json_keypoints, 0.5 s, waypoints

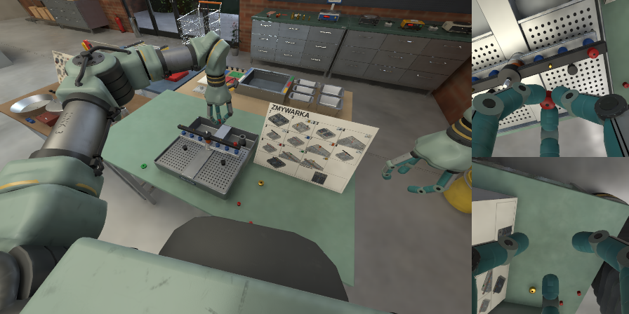R 411 -384 286, 0 0 -100, -87 50 0, 48, tips 0 -32 147, 28 16 147, -28 16 147. L 588 176 259, 0 0 -100, -5 -100 0, 9, tips 0 10 146, 12 -7 146, -12 -8 146. Base. Camera 101 13 654, 62 13 -78, 20 -98 0
{"right": {"points": [410.5, -384.9, 406.0, 440.0, -401.2, 285.9, 381.0, -367.3, 286.0], "thumb": [0.0, -31.9, 146.8], "index": [28.0, 15.7, 147.1], "middle": [-27.7, 16.1, 146.9]}, "left": {"points": [588.2, 175.4, 378.6, 587.6, 161.4, 258.5, 589.1, 190.5, 258.6], "thumb": [0.0, 10.0, 145.8], "index": [11.6, -7.0, 145.8], "middle": [-11.8, -7.8, 146.1]}, "base": [0.0, 0.0, 0.000]}

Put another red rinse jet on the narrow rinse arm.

{"right": {"points": [410.9, -384.1, 406.0, 440.7, -400.5, 285.9, 381.3, -366.5, 286.0], "thumb": [0.0, -32.3, 146.7], "index": [28.1, 15.8, 147.0], "middle": [-28.5, 15.5, 146.8]}, "left": {"points": [582.5, 172.8, 319.7, 580.9, 163.4, 199.6, 586.0, 182.8, 199.7], "thumb": [0.0, 2.6, 141.9], "index": [-6.0, -1.4, 135.8], "middle": [3.7, -0.5, 137.1]}, "base": [0.1, 0.1, 0.000]}
